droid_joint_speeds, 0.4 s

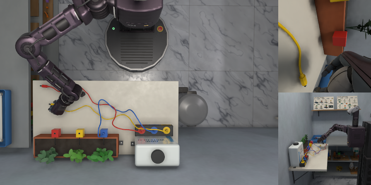R joints 95 63 -124 105 27 -81 59, 491 -426 60, -14 -71 -69, 98 -19 0, 14, tips 13 20 104, 13 58 105, 5 36 62, -8 34 55, -18 33 49. Torso joints 664. Base. Camera 397 -21 1207, 2 2 -100, 0 100 2

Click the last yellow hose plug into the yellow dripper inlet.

[-0.08, -0.04, -0.08, -0.12, -0.05, 0.10, 0.11, 0.83, 0.000, 0.000, 0.000, 0.000, 0.000, 0.000, 0.000, 0.000, 0.000, 0.000, 0.000, 0.000, 0.000, 0.000, 0.000, 0.004, 0.000, 0.000, 0.000]
